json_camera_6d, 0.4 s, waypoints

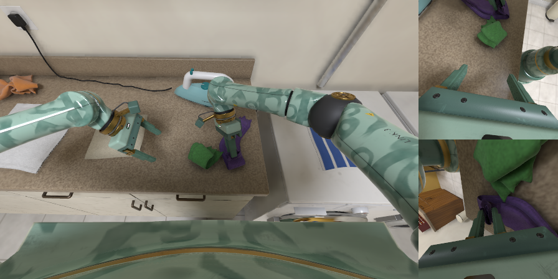R 79 44 585, 22 89 40, -31 -33 89, 18. L -177 17 534, 57 43 70, -1 85 -52, 89. Base. Head 0 58. Camera 1460, 0 -53 -85
{"right": {"position": [0.079, 0.044, 0.585], "rotation": [-0.926, 0.318, -0.201, -0.307, -0.330, 0.893], "gripper": 0.018}, "left": {"position": [-0.177, 0.017, 0.534], "rotation": [0.821, -0.291, -0.490, -0.009, 0.853, -0.521], "gripper": 0.089}, "base": [0.000, 0.000, 0.000], "head": [-0.001, 1.013]}

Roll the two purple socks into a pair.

{"right": {"position": [0.080, 0.031, 0.566], "rotation": [-0.928, 0.315, -0.197, -0.341, -0.514, 0.787], "gripper": 0.018}, "left": {"position": [-0.177, 0.017, 0.534], "rotation": [0.822, -0.291, -0.490, -0.009, 0.853, -0.521], "gripper": 0.089}, "base": [0.000, 0.000, 0.000], "head": [-0.001, 1.013]}
